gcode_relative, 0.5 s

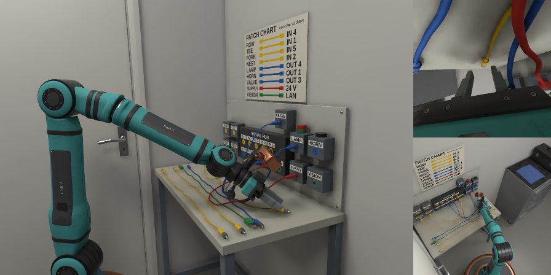R 642 -400 35, 60 -56 -58, 68 73 0, 39. Camera 63 -1054 406, 45 88 -18, 89 -46 -3

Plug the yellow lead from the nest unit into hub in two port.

G91 G1 X3.8 Y4.6 Z-14.8
